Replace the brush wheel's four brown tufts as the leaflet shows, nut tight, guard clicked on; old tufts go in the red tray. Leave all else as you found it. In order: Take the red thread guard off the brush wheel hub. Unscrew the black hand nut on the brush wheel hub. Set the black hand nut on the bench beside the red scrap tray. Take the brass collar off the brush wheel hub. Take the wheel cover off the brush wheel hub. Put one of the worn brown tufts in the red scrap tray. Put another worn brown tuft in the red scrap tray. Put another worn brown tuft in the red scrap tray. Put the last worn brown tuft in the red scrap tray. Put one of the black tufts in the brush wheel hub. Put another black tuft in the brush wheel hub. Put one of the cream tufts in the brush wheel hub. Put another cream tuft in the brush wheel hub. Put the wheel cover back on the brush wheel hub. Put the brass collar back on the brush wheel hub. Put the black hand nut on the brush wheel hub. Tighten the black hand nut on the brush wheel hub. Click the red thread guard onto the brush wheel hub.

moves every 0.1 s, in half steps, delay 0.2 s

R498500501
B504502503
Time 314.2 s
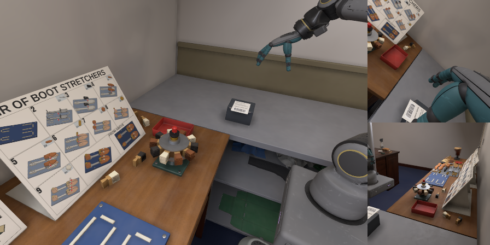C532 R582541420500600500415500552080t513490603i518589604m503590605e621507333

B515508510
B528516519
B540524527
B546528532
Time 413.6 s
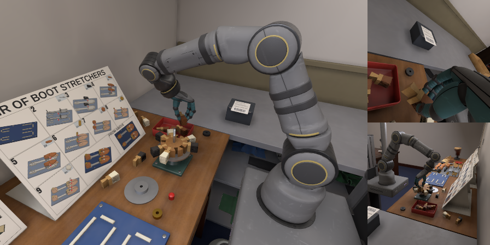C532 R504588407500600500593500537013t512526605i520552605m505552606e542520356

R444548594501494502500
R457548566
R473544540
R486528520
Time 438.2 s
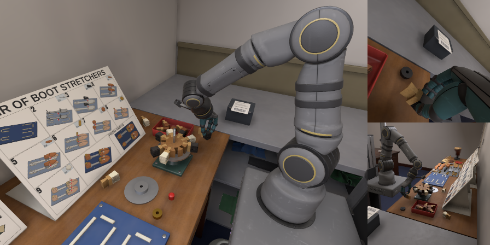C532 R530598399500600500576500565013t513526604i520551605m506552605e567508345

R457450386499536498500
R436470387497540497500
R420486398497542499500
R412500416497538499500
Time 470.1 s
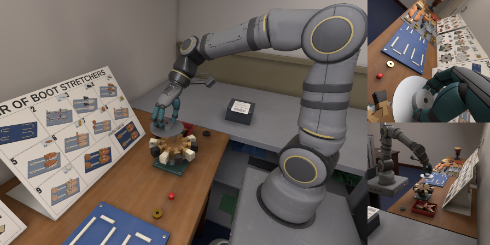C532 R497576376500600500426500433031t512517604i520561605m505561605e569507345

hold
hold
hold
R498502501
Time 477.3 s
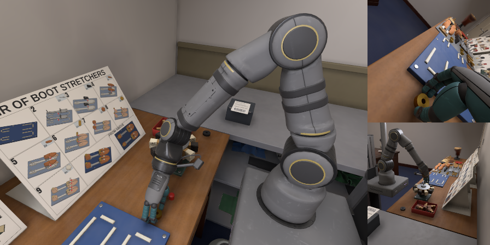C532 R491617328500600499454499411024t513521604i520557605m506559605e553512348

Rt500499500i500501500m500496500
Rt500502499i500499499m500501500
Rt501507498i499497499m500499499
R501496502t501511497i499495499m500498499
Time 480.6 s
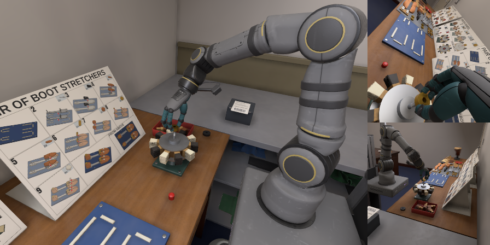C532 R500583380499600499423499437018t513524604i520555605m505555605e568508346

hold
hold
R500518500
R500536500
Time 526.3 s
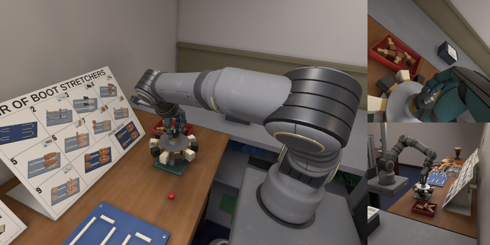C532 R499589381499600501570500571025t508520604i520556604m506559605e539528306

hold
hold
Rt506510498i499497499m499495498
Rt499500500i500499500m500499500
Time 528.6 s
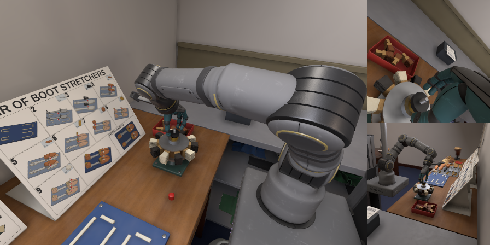C532 R500584380498600500556501583042t512511604i520566606m505566605e547523305

R501480502500480500500
hold
hold
hold
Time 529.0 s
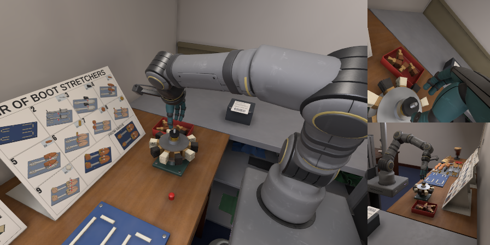C532 R500578380498600500538501593042t512511604i520566606m505566605e553519305

Ri499501500
Rt500495501i498507501m499492497
Rt500487501i496515500m499478484
Rt500481500i495519499m500473468
Rt501483498i495515497m501480464
Rt500490498m501492474
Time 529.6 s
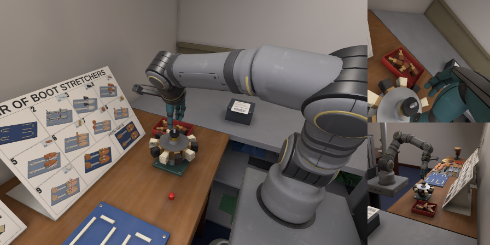C532 R500578380498600500538501593048t512503605i517577606m504550595e553519305

hold
hold
hold
hold
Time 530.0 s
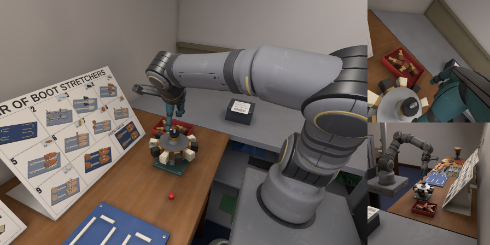C532 R500578380498600500538501593060t513490603i513589604m505537563e553519305

hold
R498500501500496500500i499499501
R492506495499480498500t500506501i499490498
R485514489499460498500t500509500i499482490
R477524479500434500500t500512495i500485488
R472530470502416499500t500513488i501490489
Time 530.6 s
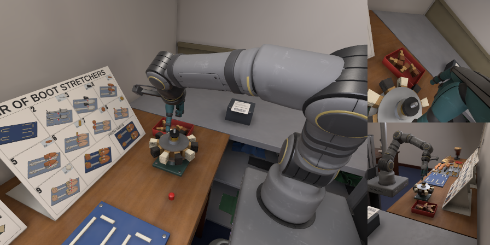C532 R499579379499600500531501595053t513493604i512581604m505537563e555518305

R472534466502404499500t500511487i501490495
R475536462502400499500t500510491i501490499
R481538460501400502500t501510496i501495500
R484538459501400502500t501506499i500499500
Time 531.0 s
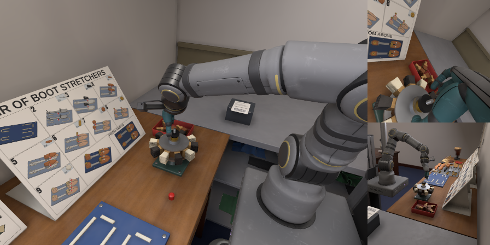C532 R494584374499600500478500598029t513509593i513564591m505537563e567513309

R490536457501402502500t500502499i501495499m500500499
R493536458501404502500t500499500i500498500
R498534460501414502500t500502500
R502530465503422501500t501503500
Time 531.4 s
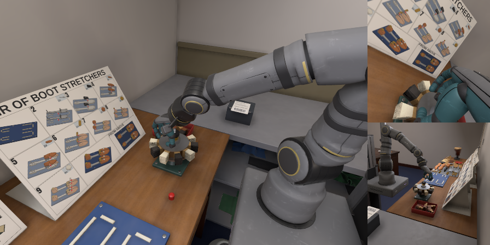C532 R492591365498600500424499565020t513516591i514559591m505537562e578507323

R505528468503428501500
R507526467500428500500t500503499i501496499
R510528464500426500500t500502500i500501500
R511528462501422502500t500501500i500501500
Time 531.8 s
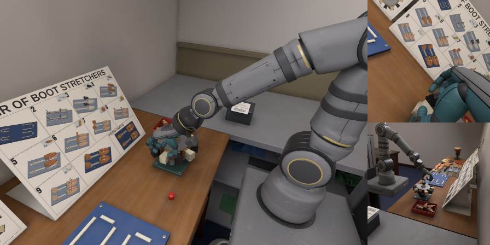C532 R492597359498600500402498521017t514518591i514559592m505537562e580506336

R515528456501414504500
R518530452500410504500
R521528454499414503500
R523526459499424503500
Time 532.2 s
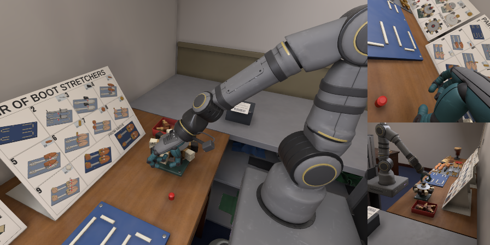C532 R495602351498600499405497470016t514520590i514559591m505537562e575506339

R520520469499440503500
R516516479498458501500
R508508488500478500500
hold
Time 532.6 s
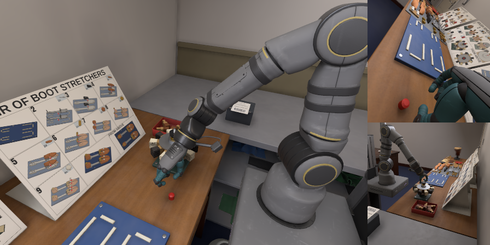C532 R498606344497600497425496434016t514520590i514559591m505537562e568507340

hold
hold
R499516503
R499532503
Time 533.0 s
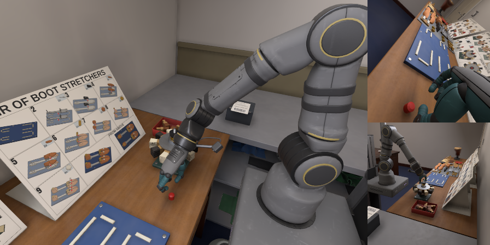C532 R500608342497600497432496427016t514520590i514559591m505537562e567507340

R499548503
R501552502
R501546502
R501532502t500503500i500497500
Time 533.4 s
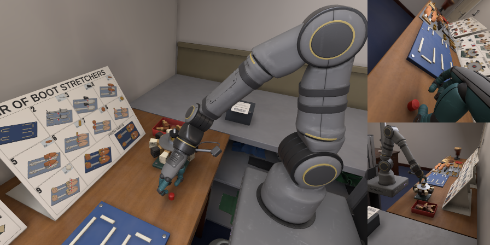C532 R499614342497600497432496427016t514520590i514559591m505537562e559509341

R499518503t500505500i500495500
hold
Ri501495500
R500500500i501495500
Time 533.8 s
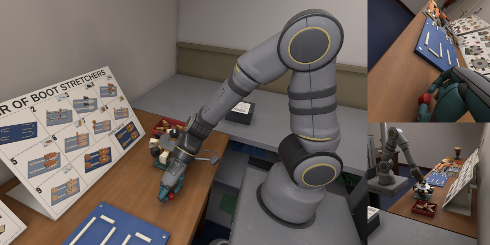C532 R499619343497600497432496427011t514523590i514556591m505537562e555510341

Rt501502500i501495500
Rt500501500i500497500
Rt500501499i500498499
Rt501505497i501495497m500500498
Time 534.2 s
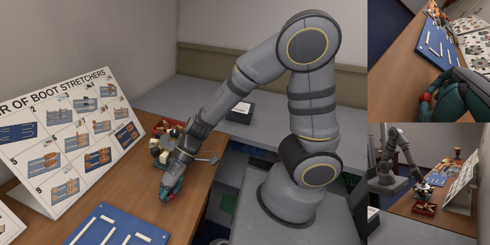C532 R499620342497600497432496427007t514525591i515551592m505537562e555510341

Rt501508496i502492495m500500497
Ri501493496
Rt501509497i501491496m500500497
R501496502
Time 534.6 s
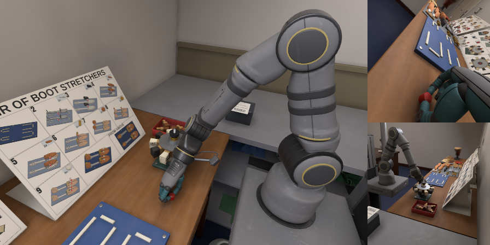C532 R499620342497600497432496427005t515525590i516550591m505537560e555510341

R501476502m500500497
R500452504499502498500
R498416518500506500500
R499392537500514500500m500500498
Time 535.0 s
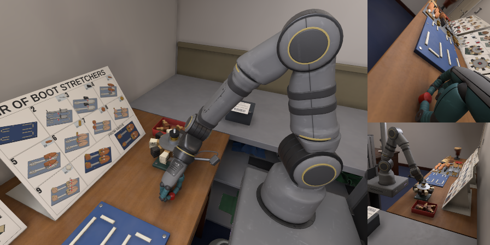C532 R499617343497600497432496427005t515525590i515550591m505537557e559509341

R500380562500524500500
R501386581500532500500
R500400601500540500500m500501498
R500416611500544500500
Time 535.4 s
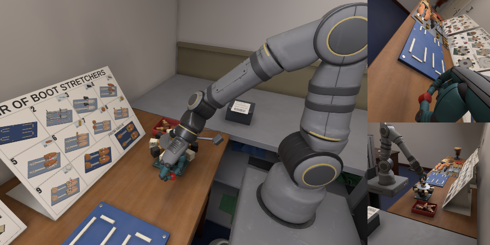C532 R499598350496600498425496435005t515525590i515550591m505537554e576506340

R498436614499546498500
R498454608500542500500
R499476586500534500500
R500494562502526499500
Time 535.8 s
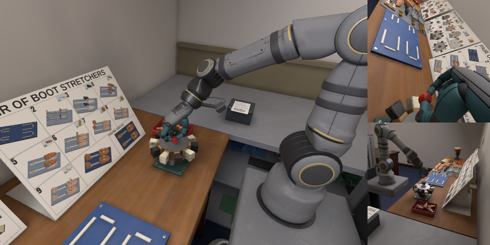C532 R499583370496600498409496458006t515525590i515550591m505538553e579506340

R498502535
hold
R500500504
hold
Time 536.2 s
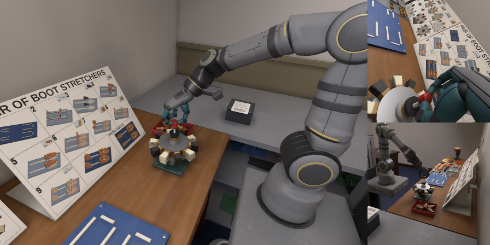C532 R499581381496600499404496471006t515525590i515550591m505538553e577506341

hold
R498506501
R498510501
R498512501
R500510500
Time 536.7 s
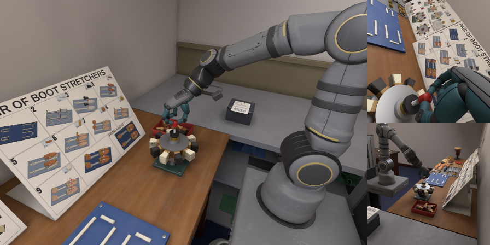C532 R499582381496600500404496471006t515525590i515550591m505538553e576506341

R500510500
R500510500
R498508501
R498506501
